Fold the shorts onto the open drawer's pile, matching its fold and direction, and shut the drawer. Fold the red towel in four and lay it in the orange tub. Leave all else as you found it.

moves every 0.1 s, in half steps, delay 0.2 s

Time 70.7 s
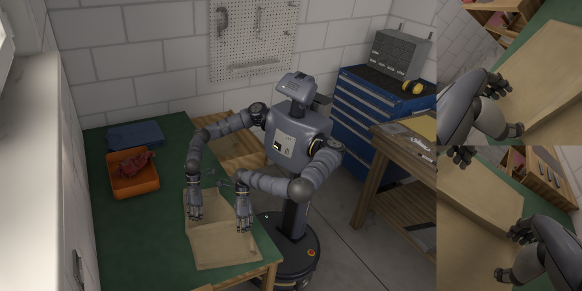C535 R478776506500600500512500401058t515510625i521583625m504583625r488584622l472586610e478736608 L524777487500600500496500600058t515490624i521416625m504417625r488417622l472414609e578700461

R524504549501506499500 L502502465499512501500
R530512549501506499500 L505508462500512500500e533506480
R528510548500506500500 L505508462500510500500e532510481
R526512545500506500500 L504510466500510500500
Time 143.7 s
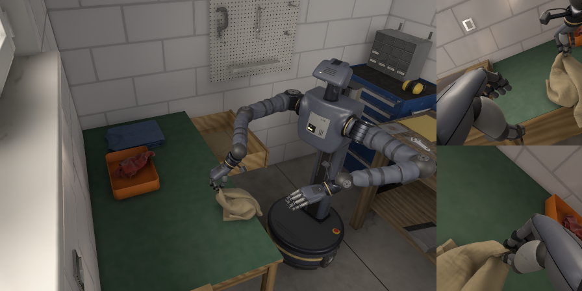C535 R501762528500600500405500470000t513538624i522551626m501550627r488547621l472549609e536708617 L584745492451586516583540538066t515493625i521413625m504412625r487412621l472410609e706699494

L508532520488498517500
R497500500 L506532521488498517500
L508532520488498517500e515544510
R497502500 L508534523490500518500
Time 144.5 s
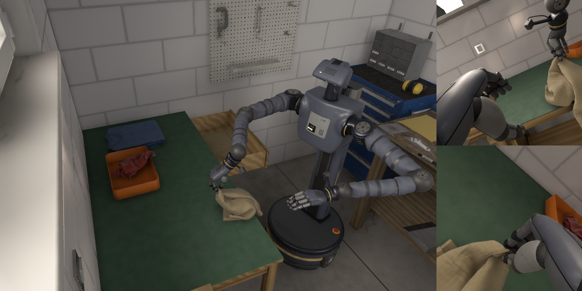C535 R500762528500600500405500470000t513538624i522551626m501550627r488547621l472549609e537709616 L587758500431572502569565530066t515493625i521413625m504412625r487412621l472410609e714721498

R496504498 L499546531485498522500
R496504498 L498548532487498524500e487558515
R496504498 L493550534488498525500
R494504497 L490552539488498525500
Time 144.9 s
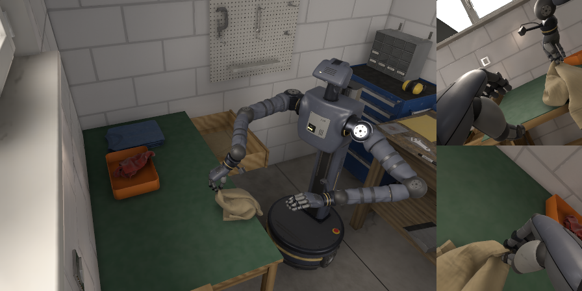C535 R499763528500600500405500470000t513538624i522551626m501550627r488547621l472549609e537709616 L586767506420560495558578524066t515493625i521413625m504412625r487412621l472410609e714734502

R492504497 L490554542488498525500
R493504498 L489554544488498525500
R493506498 L486554543489498524500
R492506497 L483552543489498524500
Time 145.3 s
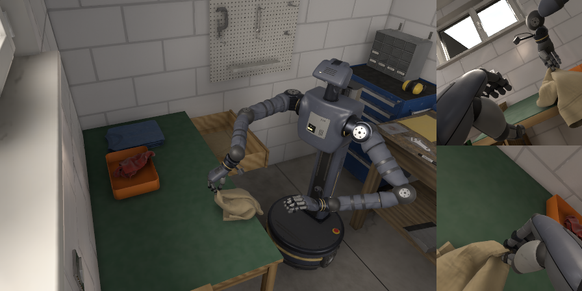C535 R498764527500600500405500470000t513538624i522551626m501550627r488547621l472549609e537710615 L584777514411544489541589518066t515493625i521413625m504412625r487412621l472410609e709747506

R492506497 L485548542488498522500
R492504497 L485544539487498524500
R493504498 L483540538488498525500
R496504498 L481532532491498522500
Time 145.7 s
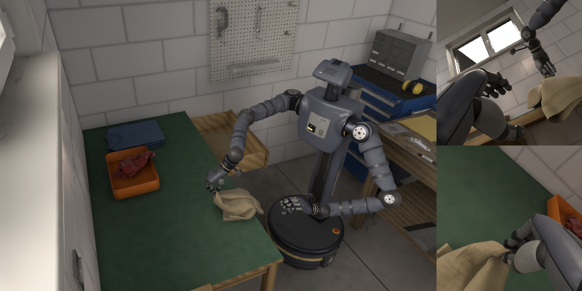C535 R497765527500600500405500470000t513538624i522551626m501550627r488547621l472549609e538711614 L581787523405526484525596511066t515493625i521413625m504412625r487412621l472410609e700761514

R496504498 L479526525492500515500
L477518513494500511500
R499500499 L473514506495500510500
R499500499 L476508504498500507500
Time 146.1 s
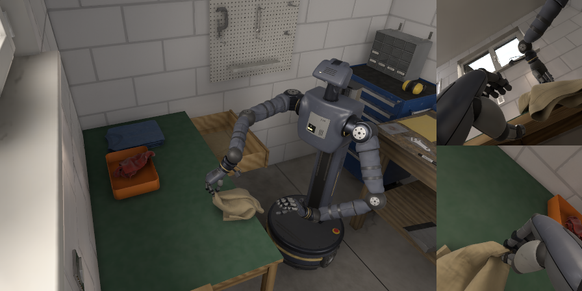C535 R495766526500600500405500470000t513538624i522551626m501550627r488547621l472549609e539711613 L577794529402509482509600503066t515493625i521413625m504412625r487412621l472410609e690771521

R497502500 L483506502
L492504500499500501500
hold
hold
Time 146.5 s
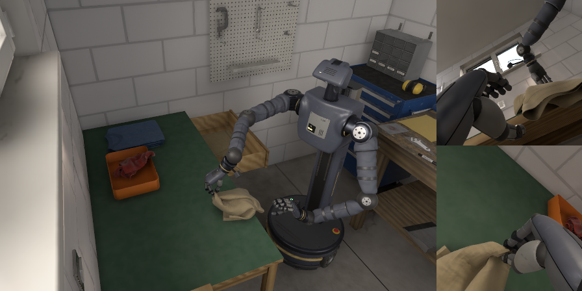C535 R495767526500600500405500470000t513538624i522551626m501550627r488547621l472549609e539711613 L573796530402504482503600502066t515493625i521413625m504412625r487412621l472410609e683774524

hold
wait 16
R503494500 L503500500
R507486502 L506500500
R513476505 L510500502
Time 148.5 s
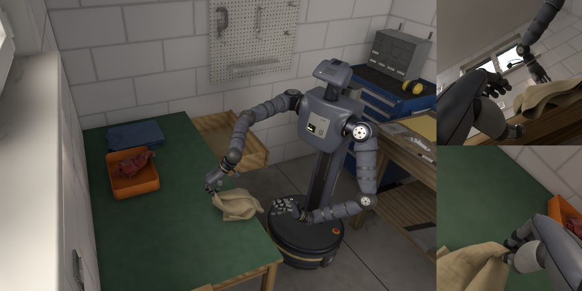C535 R495767526500600500405500470000t513538624i522551626m501550627r488547621l472549609e539712613 L572796530402503482503600501066t515493625i521413625m504412625r487412621l472410609e682774524

R517468506500502500500e491474508 L511500503
R521460508500504500500 L515502505
R525454509 L517502503
R529450508500502500500 L520502503
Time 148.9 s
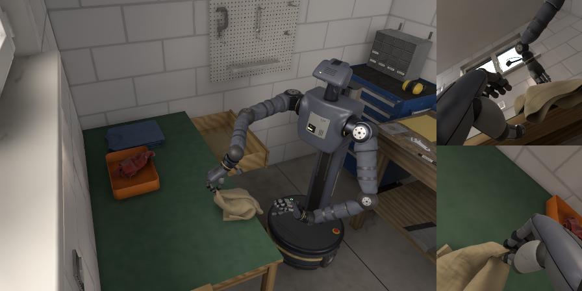C535 R498762527500600500405500470000t513538624i522551626m501550627r488547621l472549609e538709614 L574796531402503482503600501066t515493625i521413625m504412625r487412621l472410609e684774524

R531450509500504500500 L520502503
R531452512 L518502505
R532452511500504500500 L517502503
R534456509 L517502503
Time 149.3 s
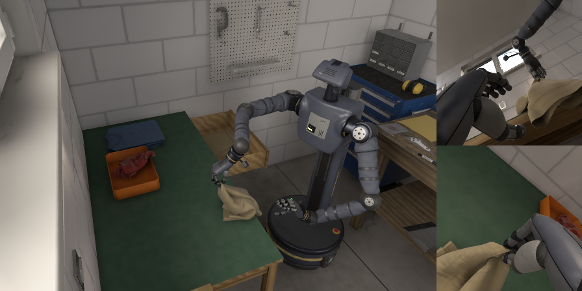C535 R503752529499600500404499473000t513538624i522551626m501550627r488547621l472549609e536703617 L578797531402503482503600501066t515493625i521413625m504412625r487412621l472410609e687774523

R535456511501504499500 L516502502
R534460512501504499500 L514502503
R536460512 L514500503
R538460514500502500500e498474510 L513500502
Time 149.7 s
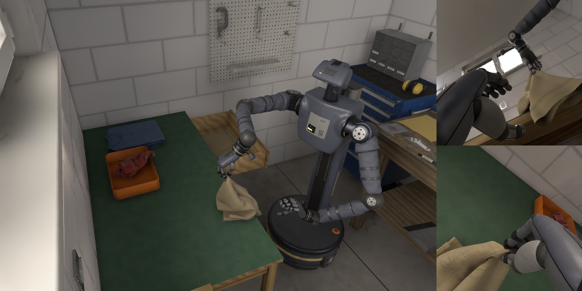C535 R511743531499600500403499475000t513538624i522551626m501550627r488547621l472549609e536698619 L581797532402503482503600501066t515493625i521413625m504412625r487412621l472410609e690773523

R539458512e501468507 L511502500
R541458514500502500500 L513502502
R543462514 L513502502
R541464514500502500500 L510500502
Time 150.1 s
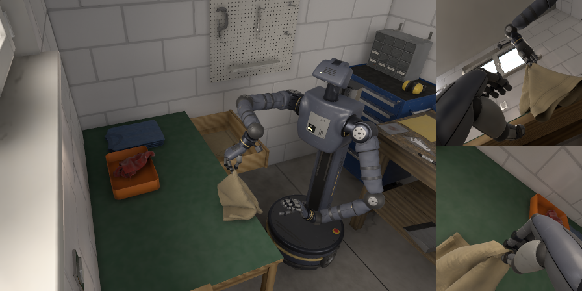C535 R518734534499600500403499477000t513538624i522551626m501550627r488547621l472549609e535692621 L584797532402503482503600501066t515493625i521413625m504412625r487412621l472410609e691772523

R541470514501502499500 L510502502
R538476514 L510502502
R534484512500502500500 L507502502
R529498511 L506500503
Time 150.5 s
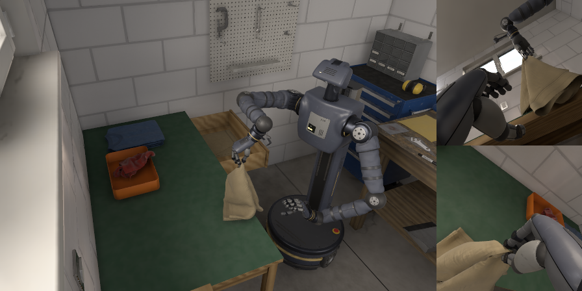C535 R527727537499600500402499479000t513539624i522551626m501550627r488547621l472549609e536689622 L586798533402503482503600501066t515493625i521413625m504412625r487412621l472410609e693772523

R527512511 L506500503
R521522511 L506502503
R515524508 L504502502
R510520505501500499500
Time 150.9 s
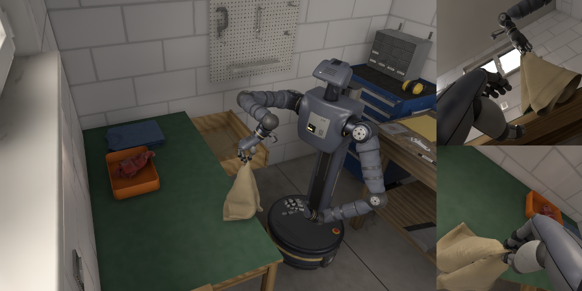C535 R534727539499600499402499479000t513539624i522551626m501550627r488547621l472549609e536688622 L588798533402503482503600501066t515493625i521413625m504412625r487412621l472410609e694772523

R507514502 L501500501
R504506502
L501500501
hold
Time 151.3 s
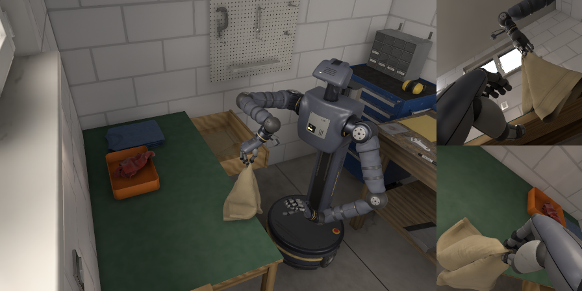C535 R536731540500600500402500479000t513539624i522551626m501550627r488547621l472549609e535690622 L588799533402503482503600501066t515493625i521413625m504412625r487412621l472410609e694772523

hold
hold
hold
hold
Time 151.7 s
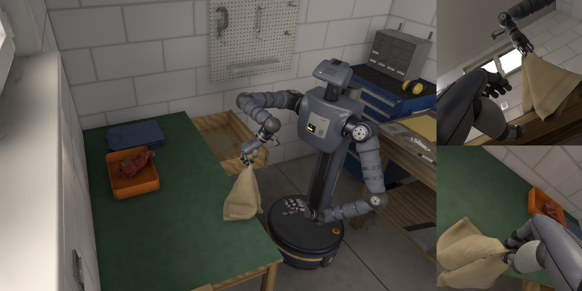C535 R536732540500600500402500479000t513539624i522551626m501550627r488547621l472549609e535691622 L588799533402503482503600501066t515493625i521413625m504412625r487412621l472410609e694772523

hold
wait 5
R503500497
R505502490
R508504485500498500500
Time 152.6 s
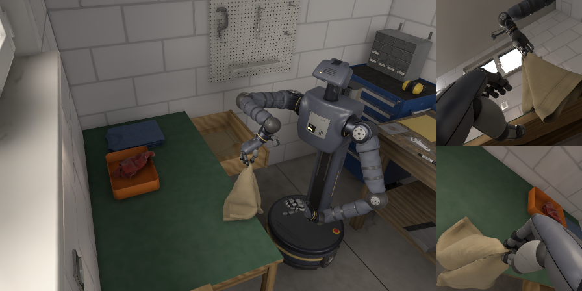C535 R536732540500600500402500479000t513539624i522551626m501550627r488547621l472549609e535691622 L588799533402503482503600501066t515493625i521413625m504412625r487412621l472410609e694772523

R509506478500496500500e510496482
R511508471500496500500
R509510466499496499500
R507514466499494499500
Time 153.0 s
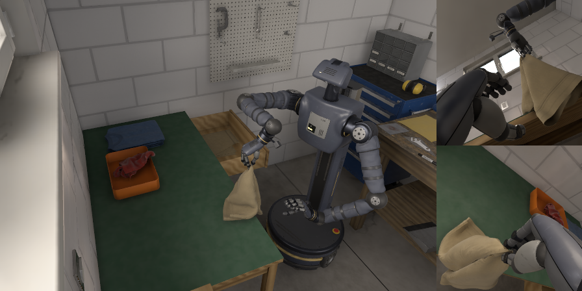C535 R538733537500600500402500478000t513539624i522551626m501549627r488547621l472549609e537691620 L588799533402503482503600501066t515493625i521413625m504412625r487412621l472410609e694772523

R499516470500494500500
R492518477499492501500
R485518484499494501500
R476520487500494500500
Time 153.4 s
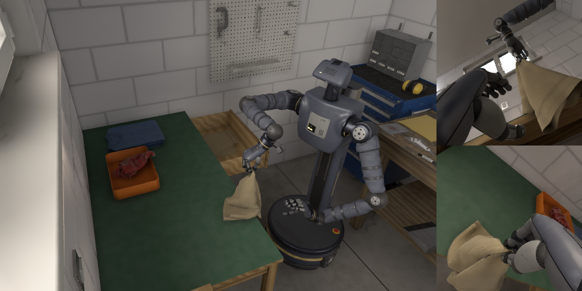C535 R539736530500600500403500474000t513539624i522551626m501549627r488547621l472549609e539692614 L588799533402503482503600501066t515493625i521413625m504412625r487412621l472410609e694772523

R471522484500494500500
R465524481500494500500
R464524479499494501500
R462526478499494501500
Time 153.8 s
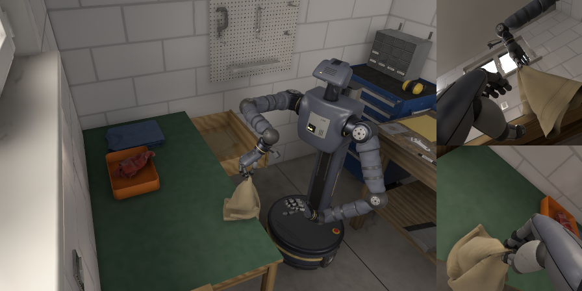C535 R534740527500600500405500470000t513539624i522551626m501549627r488547621l472549609e539695613 L589799533402503482503600501066t515493625i521413625m504412625r487412621l472410609e694772523

R462528478499494499500
R462528480499494499500e505510490
R464528482499494501500e505512490
R467528482e508516485
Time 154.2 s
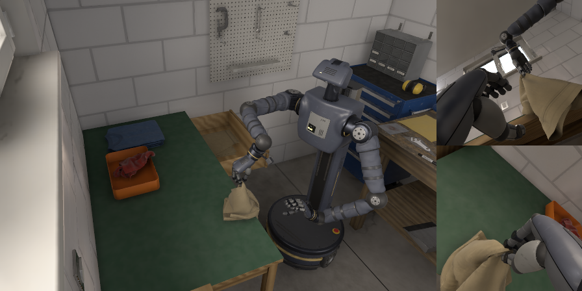C535 R526746522500600500406500466000t513539624i522551626m501549627r488547621l472549609e540699612 L589799533402503482503600501066t515493625i521413625m504412625r487412621l472410609e694772523

R471532484500496500500
R471532486500496500500
R469534488
R471536489499498501500
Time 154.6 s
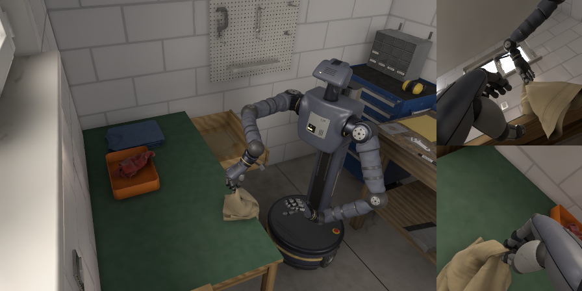C535 R519752518500600500407500462000t513539624i522551626m501549627r488547621l472549609e542702609 L589799533402503482503600501066t515493625i521413625m504412625r487412621l472410609e694772523

R471538489499496501500
R471536489
R473538489500496500500
R476538489
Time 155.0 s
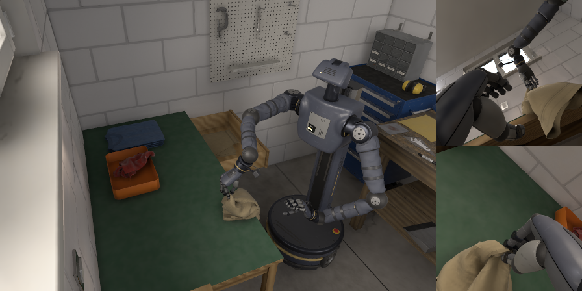C535 R512760516500600500408500460000t513539624i522551626m501549627r488547621l472549609e543707607 L589799533402503482503600501066t515493625i521413625m504412625r487412621l472410609e694772523

R478540491
R482536492
R483536494
R486530494
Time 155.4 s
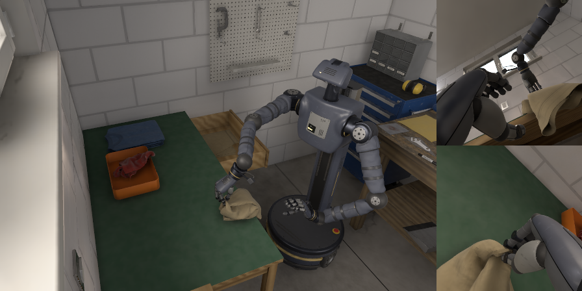C535 R507768513500600500409500458000t513538624i522551626m501550627r488547621l472549609e547713603 L589799533402503482503600501066t515493625i521413625m504412625r487412621l472410609e694772523

R487526495
R492518497
R496512498
R499506499
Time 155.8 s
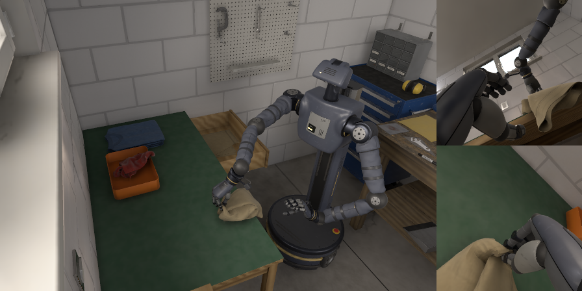C535 R504775512500600500409500458000t513539624i522551626m501550627r488547621l472549609e551717600 L589799533402503482503600501066t515493625i521413625m504412625r487412621l472410609e694772523

hold
hold
hold
hold
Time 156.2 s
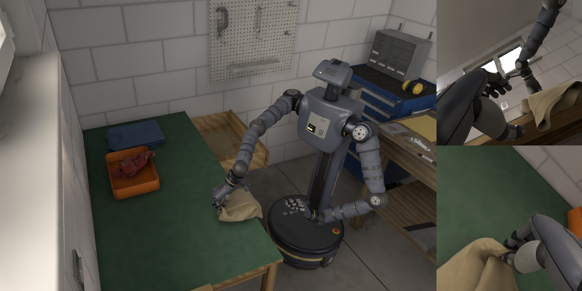C535 R504777512500600500409500458000t513539624i522551626m501550627r488547621l472549609e552718599 L589799533402503482503600501066t515493625i521413625m504412625r487412621l472410609e694772523

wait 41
R497502503
R493502507
R487502512
R483502516500502500500
R480502519
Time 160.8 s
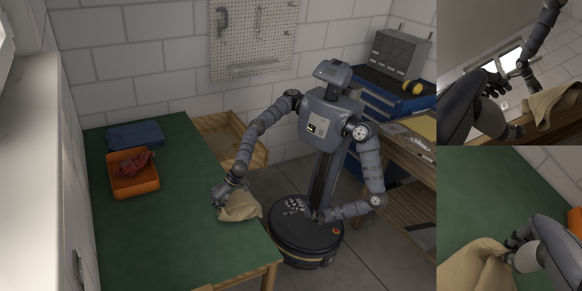C535 R503777513500600500409500459000t513539624i522551626m501550627r488547621l472549609e551718599 L589799533402503482503600501066t515493625i521413625m504412625r487412621l472410609e694772523

R478502521500502500500
R480504522500502500500
R481504523e480494519
R482502525500502500500
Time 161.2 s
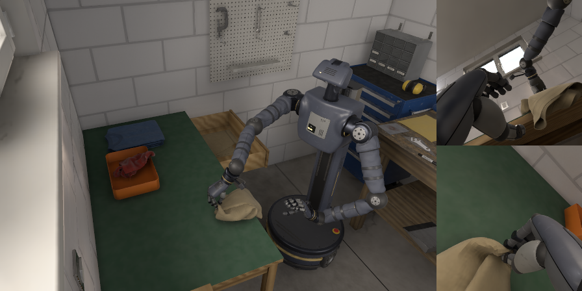C535 R498777517500600500408500460000t513539624i522551626m501550627r488547621l472549609e548718603 L589799533402503482503600501066t515493625i521413625m504412625r487412621l472410609e694772523

R481500526500502500500
R484504526500502500500
R484504526500502500500
R485504528500504500500
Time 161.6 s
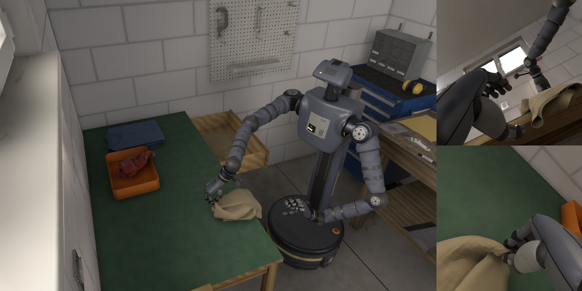C535 R495778522500600500408500461000t513539624i522551626m501550627r488547621l472549609e544717607 L589799533402503482503600501066t515493625i521413625m504412625r487412621l472410609e694772523

R485502528
R485502528500502500500
R485502528500502500500
R489504527
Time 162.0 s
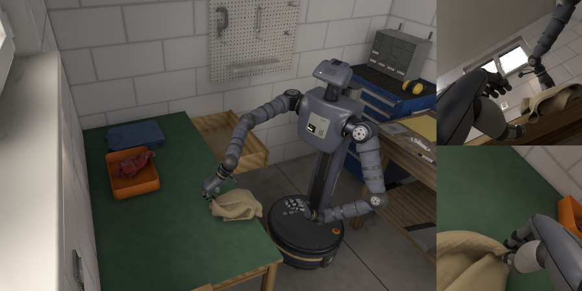C535 R492778528500600500407500463000t513539624i522551626m501550627r488547621l472549609e539717613 L589799533402503482503600501066t515493625i521413625m504412625r487412621l472410609e694772523

R491504525500502500500
R492502518
R494500511
R497500506
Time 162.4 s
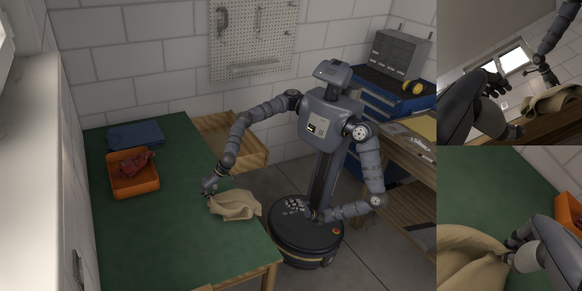C535 R489779533500600500406500465000t513539624i522551626m501550627r488547621l472549609e536717619 L589799533402503482503600501066t515493625i521413625m504412625r487412621l472410609e694772523

hold
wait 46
Rt505527488i498484493m503493495r499504501l499503501
Rt503502498i500507500m501510500r497520503l496516503
Rt502472502i501533502m500534501r499533502l497535501
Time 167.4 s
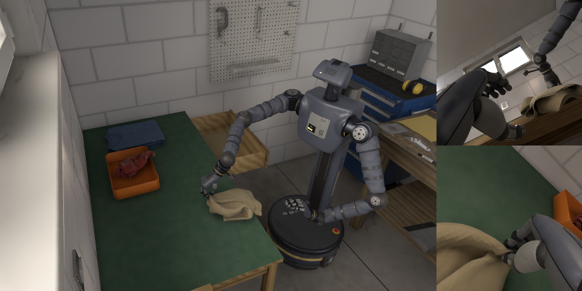C535 R489779534500600500407500465000t513539624i522551626m501550627r488547621l472549609e535717620 L589799533402503482503600501066t515493625i521413625m504412625r487412621l472410609e694772523

Rt503461501i502536500m500535499r499535500l501538498
Rt501459499i500531498m502529497r502523498l503527496
Rt500480498i500517497m502514497r502511498l503513496
Rt500495499i500507499m502508499r502508498l502506498
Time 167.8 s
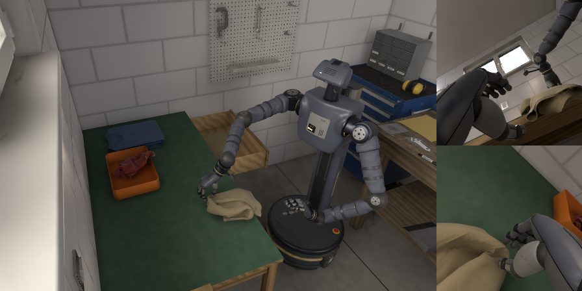C535 R489779534500600500406500465043t515519626i521576628m502577628r486577624l468580612e535717620 L589799533402503482503600501066t515493625i521413625m504412625r487412621l472410609e694772523

Rt501501500
Rt500502500m500502500
R500498500
hold
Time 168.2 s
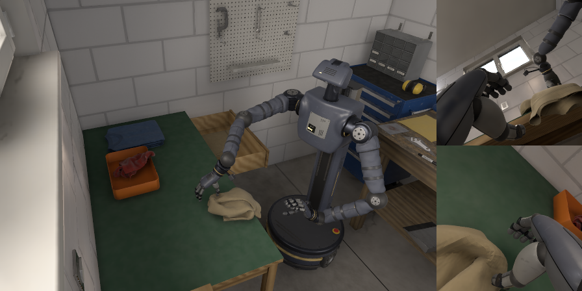C535 R489779534500600500407500465077t515501624i521592625m504592625r488591621l472592608e535717620 L589799533402503482503600501066t515493625i521413625m504412625r487412621l472410609e694772523

R500496500
hold
R500496500
hold
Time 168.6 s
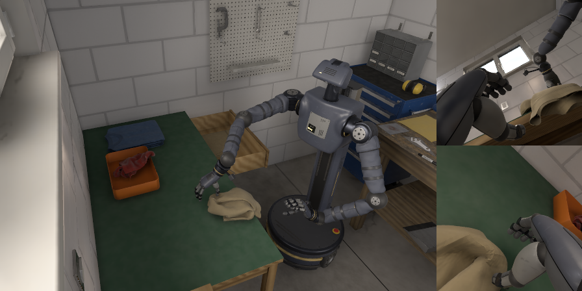C535 R489779534500600500407500464076t515502624i521592626m504592625r488593621l472593608e535717620 L589799533402503482503600501066t515493625i521413625m504412625r487412621l472410609e694772523

R500496500
R501490501
R504480502498500504500
R508468503497500506500e490478515
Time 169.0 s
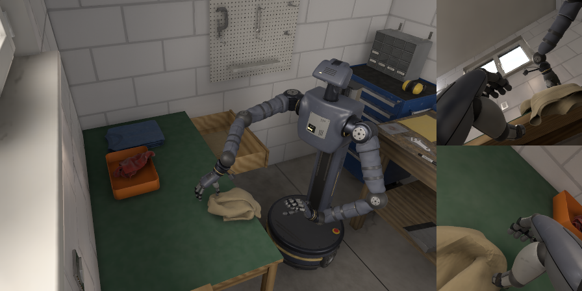C535 R489778534500600500407500464076t515502624i521592626m504592625r488593621l472593608e535717620 L589799533402503482503600501066t515493625i521413625m504412625r487412621l472410609e694772523

R511458506497500506500e487472515
R513456507497500506500e488474519
R515464508498500504500e491480520
R520474509495500510500
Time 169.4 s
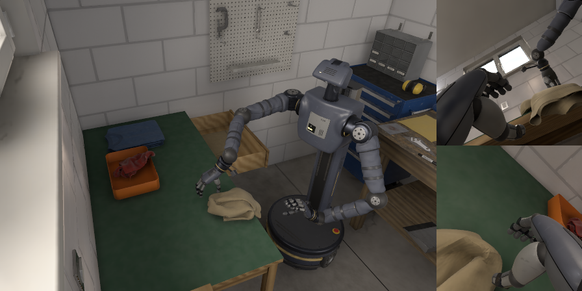C535 R490772535496600498407496464076t515502624i521592626m504592625r488593621l472593608e533713623 L589799533402503482503600501066t515493625i521413625m504412625r487412621l472410609e694772523

R529488514491498517500
R543492520488498522500
R556494524485498522500
R567496530485496522500e486498541
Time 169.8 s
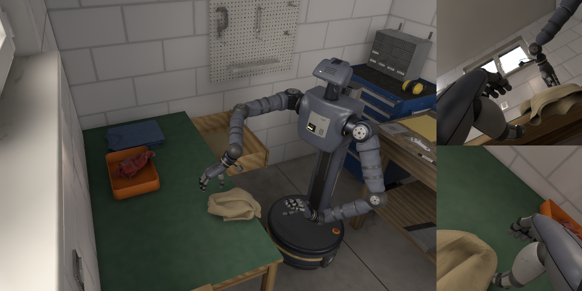C535 R494766537488599494407487464076t515502624i521592626m504592625r488593621l472593608e531710629 L588799533402503482503600501066t515493625i521413625m504412625r487412621l472410609e693771524

R575496536488496522500
R582496538488498522500
R585498538487498521500
R587502539488496522500e500514506
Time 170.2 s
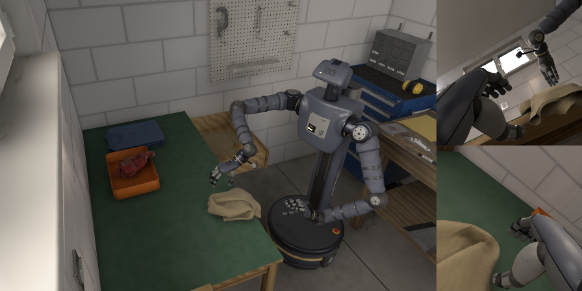C535 R507765542472594484412468465076t515502624i521592626m504592625r488593621l472593608e528710637 L589799533402503482503600501066t515493625i521413625m504412625r487412621l472410609e694772523

R587502539488496522500e503514494
R584504536488498522500e505522487
R578506533487498524500e506526480
R571506529487496524500e512524469
